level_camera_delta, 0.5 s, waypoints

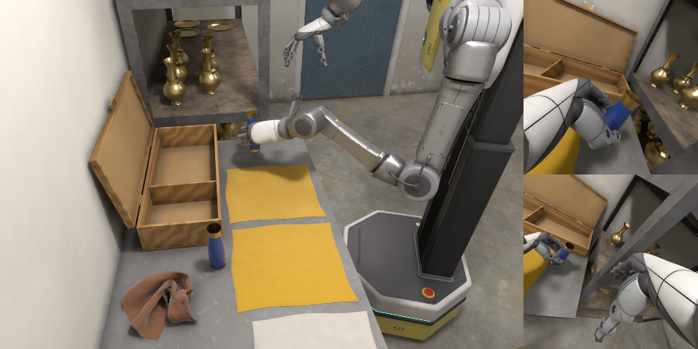R 143 463 1191, 0 100 0, -98 0 22, 104, tips 9 -10 133, 25 112 135, 7 113 135, -11 113 131. L -33 636 1043, -28 59 76, 94 1 34, 34, tips 14 -24 134, 25 -71 136, 6 -76 135, -11 -74 131. Base. Camera 742, 0 61 79, 100 0 0

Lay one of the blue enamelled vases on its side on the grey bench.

R500500500500500500500 L540496410437512481486t500483496i499509497m500504499r500502500
